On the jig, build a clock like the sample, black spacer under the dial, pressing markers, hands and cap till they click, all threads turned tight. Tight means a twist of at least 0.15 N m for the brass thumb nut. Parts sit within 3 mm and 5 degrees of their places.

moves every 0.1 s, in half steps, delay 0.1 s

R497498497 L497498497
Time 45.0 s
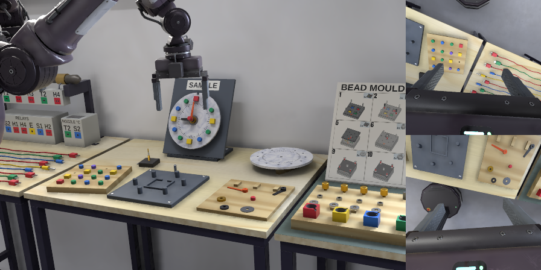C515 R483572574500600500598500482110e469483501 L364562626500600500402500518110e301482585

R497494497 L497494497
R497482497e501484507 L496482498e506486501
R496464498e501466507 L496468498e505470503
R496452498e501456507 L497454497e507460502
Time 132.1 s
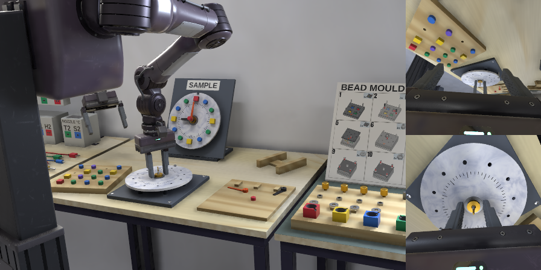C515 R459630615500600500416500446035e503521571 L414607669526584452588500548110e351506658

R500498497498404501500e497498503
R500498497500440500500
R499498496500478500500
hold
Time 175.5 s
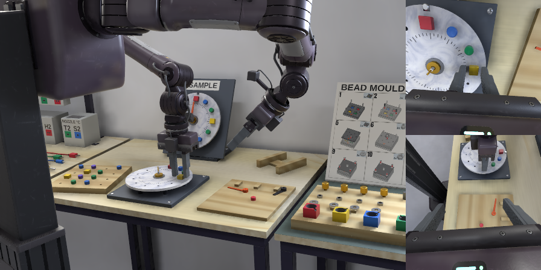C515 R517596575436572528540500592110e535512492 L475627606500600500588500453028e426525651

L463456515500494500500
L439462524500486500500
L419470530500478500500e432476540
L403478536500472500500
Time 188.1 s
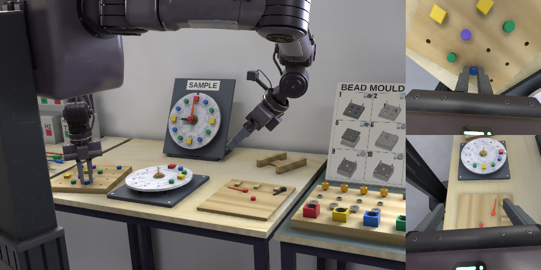C515 R516596575436572528540500592110e535512492 L402635623500600500597500526014e353518658

L500470497
L512460493500504500500
L527454488498510501500
L549456475494518502500
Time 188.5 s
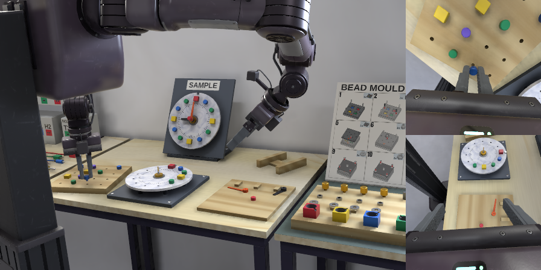C515 R516596575436572528540500592110e535512492 L404629622500600499597500524014e352516658

L573462466493526504500
L589472458491534505500
L597480454488540505500
L600488452487542503500
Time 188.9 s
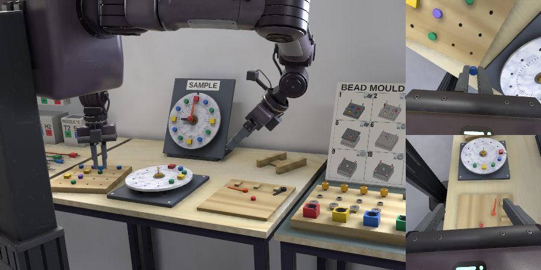C515 R517596575436572527540500592110e535512492 L421621614496600493600504501014e378521664

L599492450486542501500
L598498449486542499500e621510486
L596506453486540499500
L588514459487532497500
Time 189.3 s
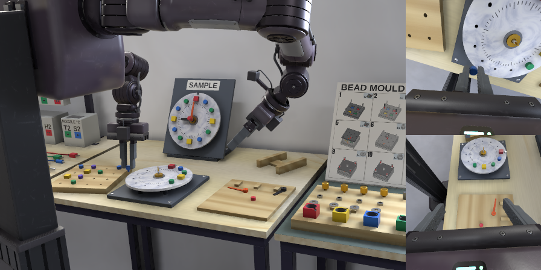C515 R517596575436572528540500592110e535512492 L444620603492598485595503469014e405524661

L573518463490524498500
L551524474493516498500
L530526486496508498500
L511516494
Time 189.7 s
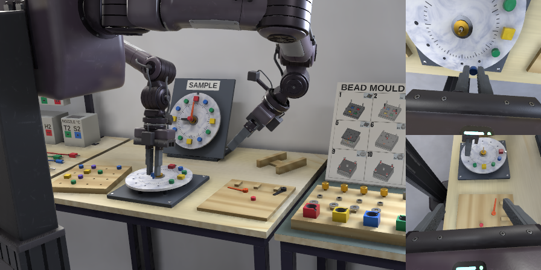C515 R517596575436572528540500592110e535512492 L459625596489597480589500454014e417528655

hold
hold
hold
L498500501
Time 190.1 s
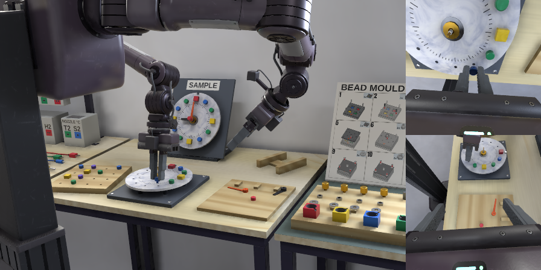C515 R517596575436572528540500592110e535512492 L459626596489597479588500453014e417528655

hold
L497502500
L497508497
L497510497
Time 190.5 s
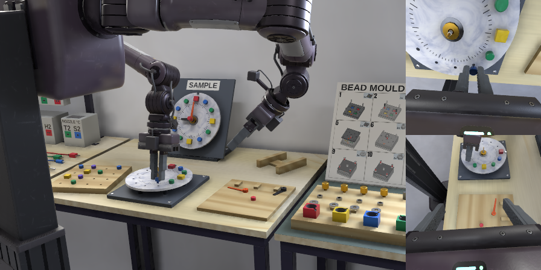C515 R517596575436572528540500592110e535512492 L460627596489597479588500453014e417529655

L497510500
L498508501
L501504504
L501504504507500496500
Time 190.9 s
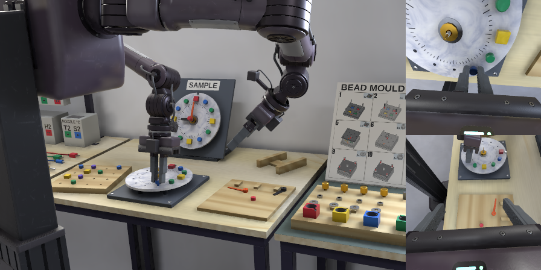C515 R517596575436572528540500592110e535512492 L460629596489597479588500453014e418529654

L500504503518500490500
L497506500524500485500
L496506498527500486500
L496508498521500491500
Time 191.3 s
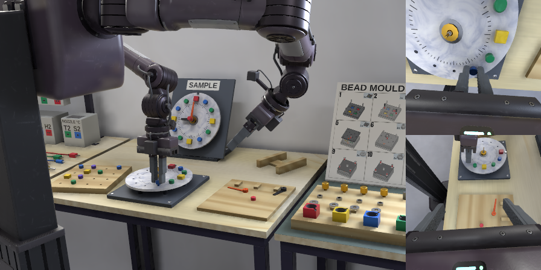C515 R517596575436572528540500592110e535512492 L460629596497600493588500453014e421530653

L499504498509500495500
hold
hold
hold
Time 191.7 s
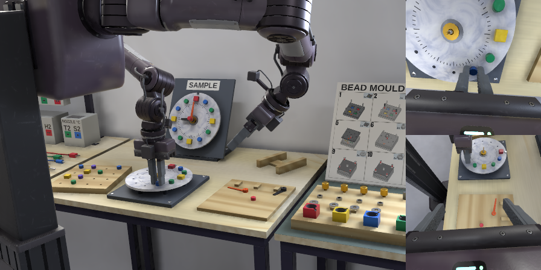C515 R517596575436572528540500592110e535512492 L460630596500600500588500453014e422530652

L497510500
L497518500
L497520500
hold
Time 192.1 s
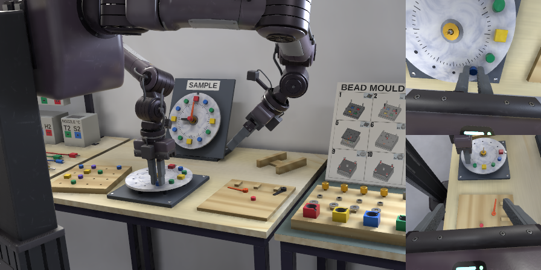C515 R516596575436572528540500592110e535512492 L460630596500600500588500453014e422530652

L499510498
L499504498500500500512
L499500498
hold
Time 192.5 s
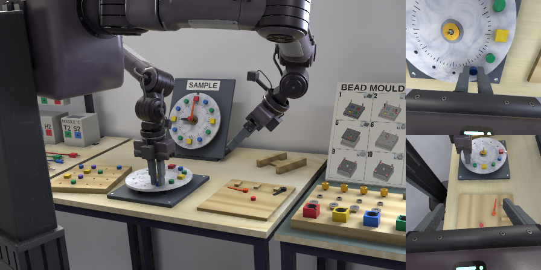C515 R517596575436572528540500592110e535512492 L460630596500600500588501453014e422531651

L499500498499500498500
hold
hold
hold
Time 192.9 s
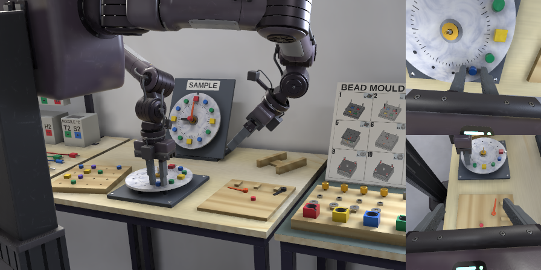C515 R517596575436572528540500592110e535512492 L460630595500600500588500453026e422531652

hold
hold
hold
L497498503
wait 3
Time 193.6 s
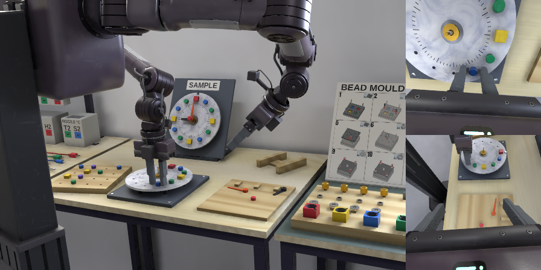C515 R517596575436572528540500592110e535512492 L460630596500600500588500453026e422530652

L497486500e505486503
L493472504500500500504
L477472516500492500500
L458478531500482500500
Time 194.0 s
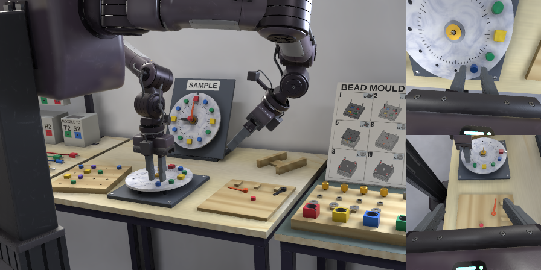C515 R517596575436572528540500592110e535512492 L458626597500600500589500455026e420527654

L440484547500466500500
L426490558500450500500
L415494567500434500500
L411496571500424500500
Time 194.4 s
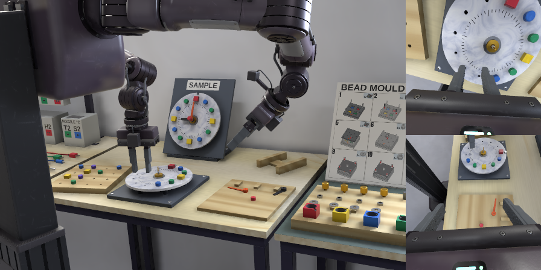C515 R517596575436572528540500592110e535512492 L443623610500600500600500491030e399524662

L411500571500418500500e368474515
L411502571500412500500
L410502573501410502500
L409504572500414503500
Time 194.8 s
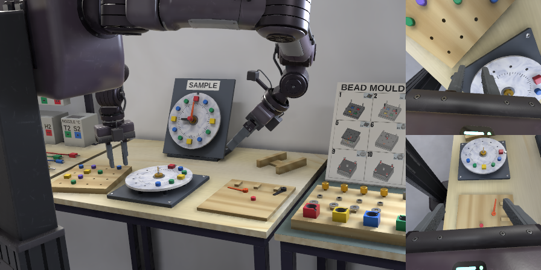C515 R517596575436572528540500592110e535512492 L423623626500600500584500555030e368519663

L411506571500418500500
L411508571500422500500
L421512565500436500500
L433514554500452500500
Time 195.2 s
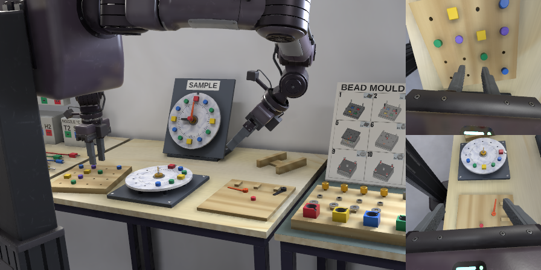C515 R516596575436572528540500592110e535512492 L405625642500600499540500592030e345512654

L450518541501470502500
L466520525501486502500
L483512511500496500500
L494502502
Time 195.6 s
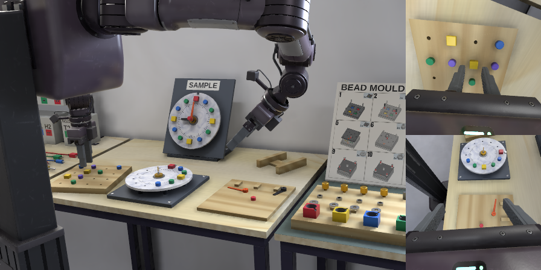C515 R516596575436572527540500592110e535512492 L397629648500600500526500597030e341510651

hold
hold
hold
hold
L500500497
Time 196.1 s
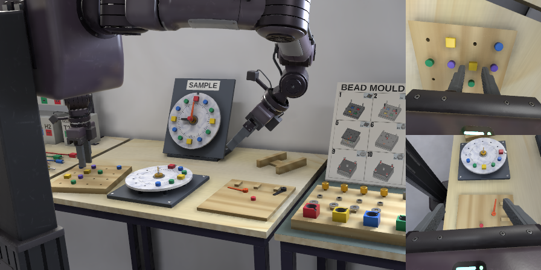C515 R516596575436572528540500592110e535512492 L397629648500600500526500597030e340510651

L502500496
hold
L500498497
hold
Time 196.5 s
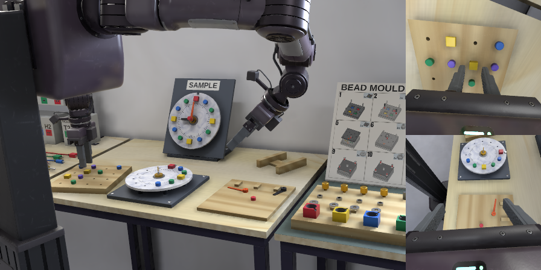C515 R516596575436572528540500592110e535512492 L397629648500600500526500597030e340510651

hold
L499514498
L499528498
L499528498
L499520498
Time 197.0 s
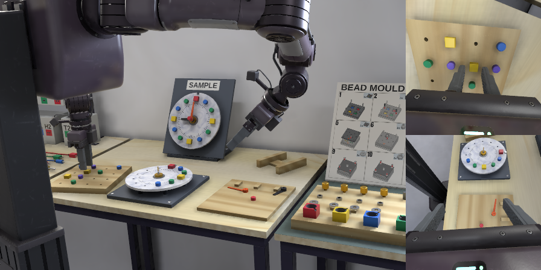C515 R516596575436572528540500592110e535512492 L397633648500600500526501596030e343512653

L499510498
hold
hold
L499498498500498500470
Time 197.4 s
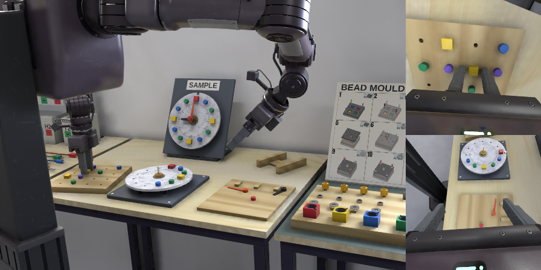C515 R516596575436572528540500592110e535512492 L397635648500600500526500597030e344513653

L499500498
hold
hold
hold
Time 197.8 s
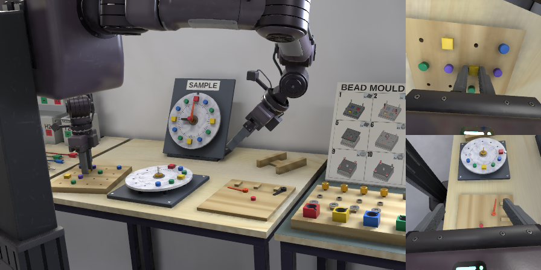C515 R516596575436572528540500592110e535512492 L397635648500600499525501597017e344513653

hold
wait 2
L499486498
L500470497502502499500
L510460490500508500500
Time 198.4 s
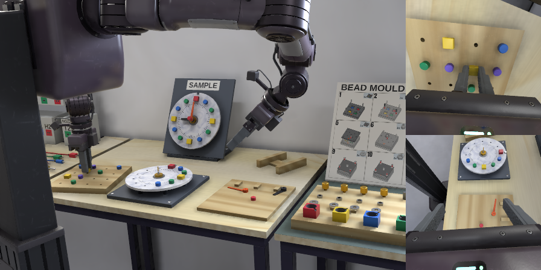C515 R517596575436572527540500592110e535512492 L398632648500600500526500597017e342511652

L521456478498518501500
L538458461497534503500
L557464446494550502500e549512532
L569472436491566502500e577520543
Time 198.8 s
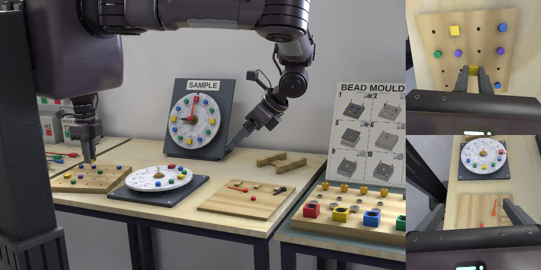C515 R516596575436572528540500592110e535512492 L406623640499600497549503587017e346512655

L575480431488576502500e598524547
L576486425487582500500e609526542
L577490424487588497500e619524535
L577494424485588494500
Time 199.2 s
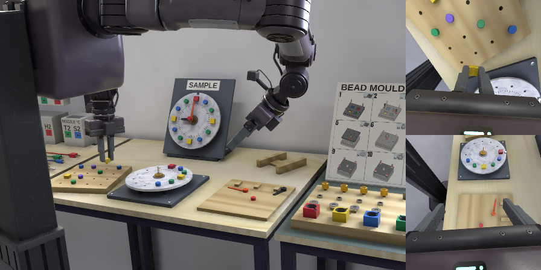C515 R517596575436572527540500592110e535512492 L423620624495599490591509540017e370517664

L576498425485586494500
L576504425484582493500
L576508425484574493500
L568512431486562493500e606518481
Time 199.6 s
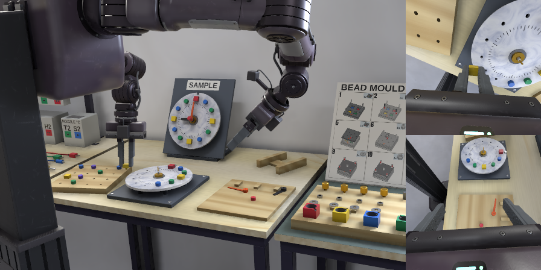C515 R517596575436572528540500592110e535512492 L440621608490598483597506478017e396523663

L555518444491548492500e588512477
L539522463495530494500e558518479
L522524477497514497500e531520485
L510516490e515510493
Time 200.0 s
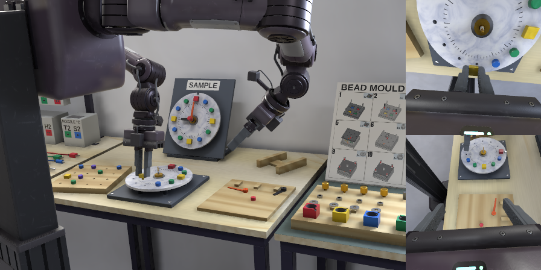C515 R517596575436572528540500592110e535512492 L450626598489598481588501453017e410527659

L500504497499500498500
hold
hold
L497500500
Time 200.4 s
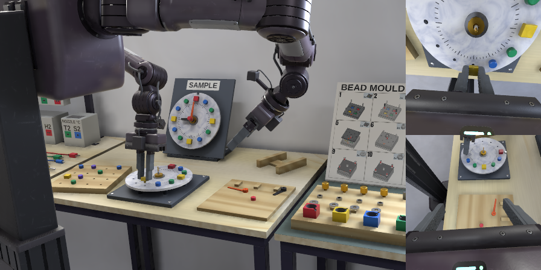C515 R517596575436572528540500592110e535512492 L450626598490597480588500453017e410527659

hold
L496500501
L494500502
L494500502
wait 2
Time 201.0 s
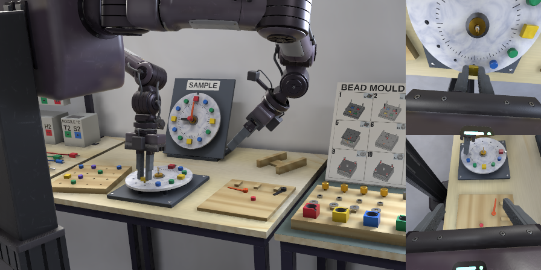C515 R517596575436572528540500592110e535512492 L450627598490597480588500453017e410527659

hold
L497504497
L497510497
L497510497
L497508500
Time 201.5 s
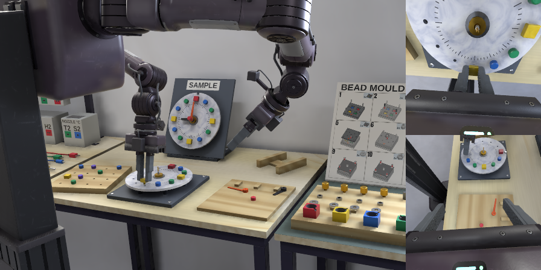C515 R517596575436572528540500592110e535512492 L450628598489597480588500453017e410528658

L500506503
L499504506502500499500
L499504506511500494500
L498506504522500489500
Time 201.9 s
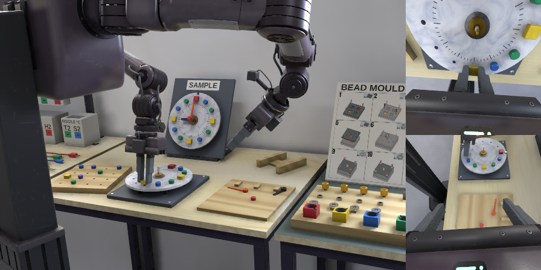C515 R517596575436572528540500592110e535512492 L450629598490598481588500453017e411528658

L497504500527500486500
L497502500525500487500
L497502500515500493500
hold
